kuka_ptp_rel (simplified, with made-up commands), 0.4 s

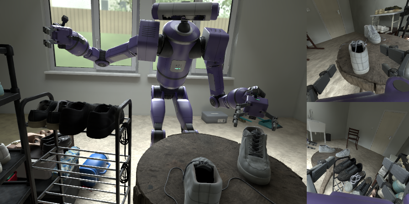R joints -17 48 84 103 -39 73 -59, 353 -557 1005, 85 50 -20, 51 -86 4, 128. L joints 21 18 27 127 -116 57 -36, 559 240 703, 81 -47 -34, -48 -87 6, 128. Torso joints 232. Camera 1233 -254 986, -96 9 -27, 8 100 5

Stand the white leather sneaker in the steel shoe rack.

R: PTP_REL {A1 0.02, A2 0.04, A3 -0.05, A4 -0.06, A5 -0.02, A6 0.00, A7 -0.02}
L: PTP_REL {A1 0.72, A2 -0.35, A3 -0.86, A4 -1.25, A5 -0.70, A6 -0.64, A7 -0.63}
L: GRIP(102.0)
